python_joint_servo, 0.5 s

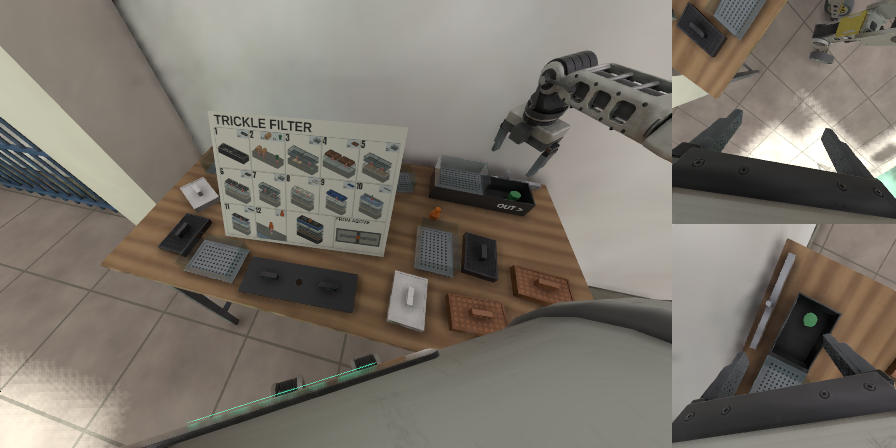R joints 69 68 -71 60 -109 82 74, 462 -598 132, 3 -22 -98, -99 -15 0, 103. L joints 54 107 -39 130 -72 96 -61, 260 390 282, 0 0 -100, -100 0 0, 110. Torso joints 427. Base. Head -15 54. Camera 111 -19 511, 57 -15 -81, -26 -97 0
right.servo_j([1.206, 1.179, -1.241, 1.048, -1.897, 1.432, 1.295])
right.gripper.move(0.103)
left.servo_j([0.941, 1.865, -0.683, 2.273, -1.262, 1.667, -1.065])
left.gripper.move(0.110)
torso.move(0.427)
base.move(0.000, 0.000, 0.000)
head.move(-0.258, 0.945)

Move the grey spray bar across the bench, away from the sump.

right.servo_j([1.149, 1.251, -1.250, 1.073, -1.918, 1.231, 0.961])
